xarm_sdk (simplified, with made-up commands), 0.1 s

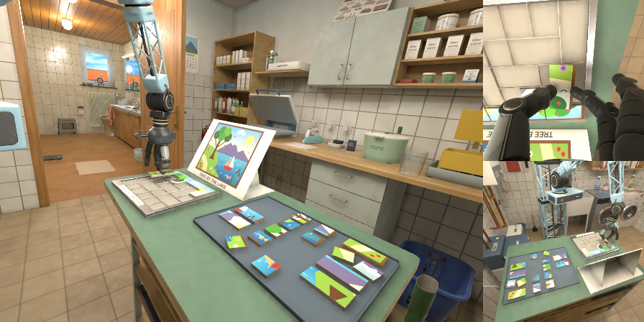R 649 97 64, -1 0 -100, 35 94 -1, 24, tips 0 -24 176, 30 95 176, 0 23 178, -30 95 176. Base. Camera 29 -651 363, 84 48 -26, 51 -86 8
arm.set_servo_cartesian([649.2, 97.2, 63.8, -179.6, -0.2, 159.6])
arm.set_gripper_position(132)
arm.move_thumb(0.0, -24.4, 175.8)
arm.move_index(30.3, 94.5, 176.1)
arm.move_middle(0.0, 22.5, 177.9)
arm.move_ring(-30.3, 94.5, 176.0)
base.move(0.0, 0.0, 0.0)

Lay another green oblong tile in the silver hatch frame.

arm.set_servo_cartesian([659.0, 117.9, 59.6, -179.9, 0.1, 164.1])
arm.set_gripper_position(47)
arm.move_thumb(0.0, -17.1, 173.5)
arm.move_index(30.3, 94.4, 176.1)
arm.move_middle(0.0, 10.6, 173.7)
arm.move_ring(-30.3, 94.2, 176.2)
base.move(0.2, 0.0, 0.0)
